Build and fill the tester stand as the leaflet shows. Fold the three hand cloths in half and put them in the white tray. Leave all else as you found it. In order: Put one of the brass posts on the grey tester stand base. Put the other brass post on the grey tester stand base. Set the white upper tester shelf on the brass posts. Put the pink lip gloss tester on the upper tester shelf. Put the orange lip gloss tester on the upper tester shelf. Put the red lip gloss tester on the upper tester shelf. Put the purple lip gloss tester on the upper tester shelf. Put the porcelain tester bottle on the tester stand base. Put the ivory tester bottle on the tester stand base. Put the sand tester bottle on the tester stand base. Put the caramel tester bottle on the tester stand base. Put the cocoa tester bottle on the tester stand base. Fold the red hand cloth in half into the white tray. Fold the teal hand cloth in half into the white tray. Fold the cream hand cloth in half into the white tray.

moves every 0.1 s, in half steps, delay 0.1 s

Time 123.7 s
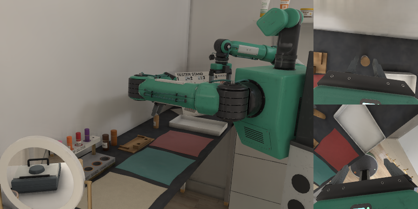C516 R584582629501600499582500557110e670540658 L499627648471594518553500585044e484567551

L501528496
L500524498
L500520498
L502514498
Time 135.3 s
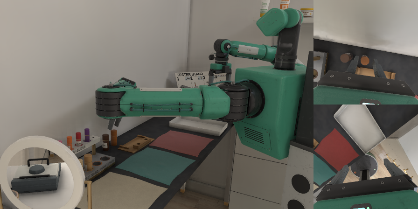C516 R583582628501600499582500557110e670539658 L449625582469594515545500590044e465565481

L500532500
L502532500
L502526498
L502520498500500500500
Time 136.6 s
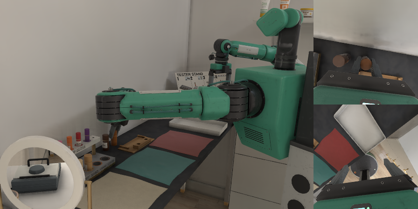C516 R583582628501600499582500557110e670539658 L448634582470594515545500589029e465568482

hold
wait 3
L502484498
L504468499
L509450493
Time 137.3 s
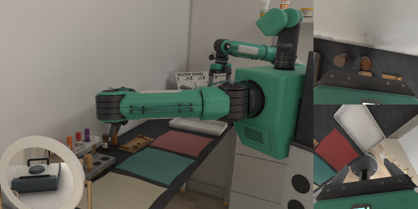C516 R583582628501600499582500557110e670539658 L449631582470594515545500589029e465568481

L519440483e500478486
L543450458e503480464
L560466436e508490445
L553480415e515498425
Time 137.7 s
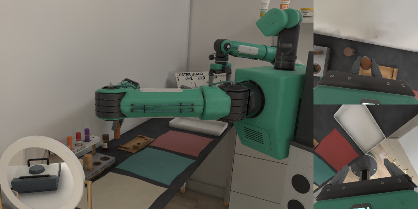C516 R583582628501600499582500557110e670540658 L456622574470594515545500589029e466564473

L533488402e521500410
L507494396e531500399
L485498395
L469502394498498502500
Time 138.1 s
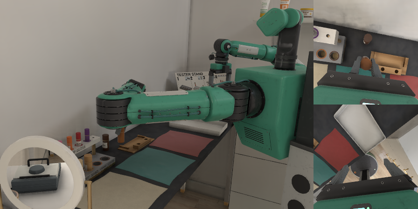C516 R583582628501600499582500557110e670539658 L458621550470594516545500589029e472564451

L461502397
L455502405
L455502410
L459502421
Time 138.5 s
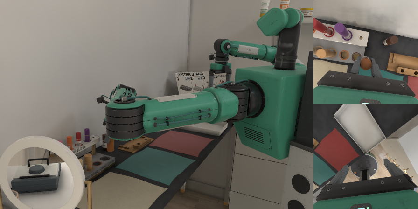C516 R583582628501600499582500557110e670539658 L449622532469594515544500590029e483564432

L466504430e538502451
L472508445e527504466
L480510459e520504475
L486510472e510500485
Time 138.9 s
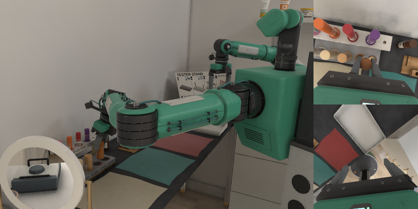C516 R583582628501600499582500557110e670540658 L442624518469594515544500590029e490565423

L493510481e505500491
hold
L503500496
hold
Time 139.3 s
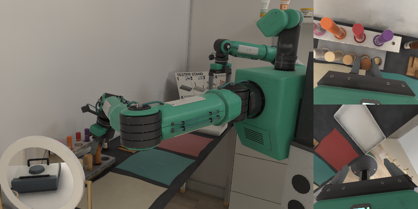C516 R583582628501600499582500557110e670540658 L441626517469594515544500590029e491565422

hold
L502498498
L502500498
L502504500
L502506500
L502506500
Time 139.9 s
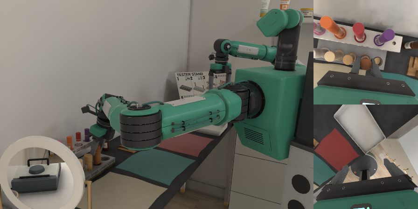C516 R583582628501600499582500557110e670540658 L441627517469594515544500590029e491565422

L504508499
L504510499
L502512500
L502512500
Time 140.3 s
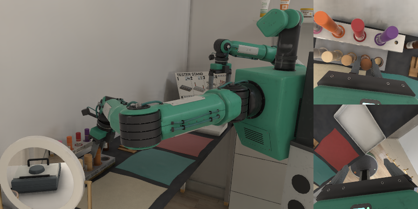C516 R583582628501600499582500557110e670540658 L441629517469594515544500590029e491564422

L502508500
L502504498
hold
hold
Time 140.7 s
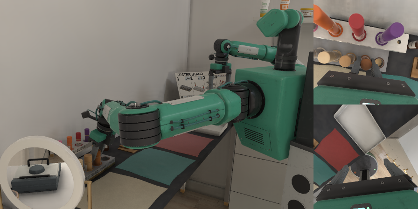C516 R583582628501600499582500557110e670540658 L441632517469594515544500590029e491564423

L502498500
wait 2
L502498500500502500510
L502496500500502500506
hold
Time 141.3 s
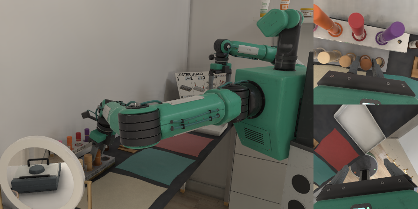C516 R583582628501600499582500557110e670540658 L441632517470594515545500589039e491564423

hold
hold
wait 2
L504486499
L507470497
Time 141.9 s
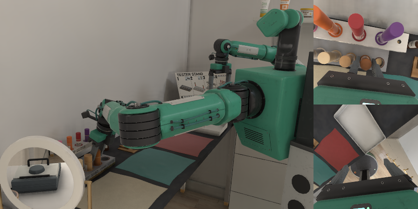C516 R583582628501600499582500557110e670540658 L441631517470594515545500589035e491564422

L507452497
L510442501
L517448519
L526460540
